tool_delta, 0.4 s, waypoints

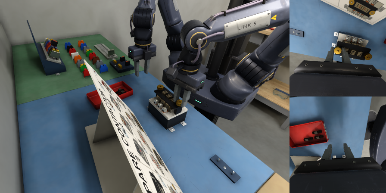R 4 372 661, 0 100 0, 84 0 55, 38. L 141 361 450, 0 100 0, -67 0 74, 23. Camera 479, 3 61 79, 100 -5 0

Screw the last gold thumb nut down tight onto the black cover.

R500500500 L500499499500500524511
